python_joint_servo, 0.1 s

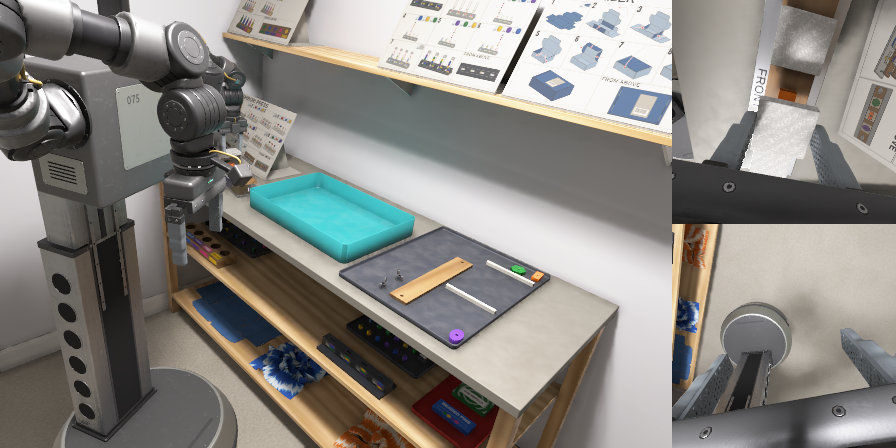R joints 135 37 -120 128 -68 26 169, 421 -260 348, 0 0 -100, 13 -99 0, 110. L joints 76 140 -114 87 -57 13 4, -133 726 133, 0 0 -100, 56 83 0, 55. Torso joints 793. Base. Camera 841 -831 733, -28 85 -44, 93 35 9
right.servo_j([2.352, 0.651, -2.100, 2.235, -1.183, 0.460, 2.951])
right.gripper.move(0.110)
left.servo_j([1.319, 2.437, -1.993, 1.511, -0.993, 0.224, 0.070])
left.gripper.move(0.055)
torso.move(0.793)
base.move(0.000, 0.000, 0.000)

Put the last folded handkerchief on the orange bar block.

right.servo_j([2.353, 0.652, -2.099, 2.238, -1.183, 0.460, 2.953])
left.servo_j([1.390, 2.409, -2.081, 1.459, -0.952, 0.200, 0.041])
left.gripper.move(0.049)
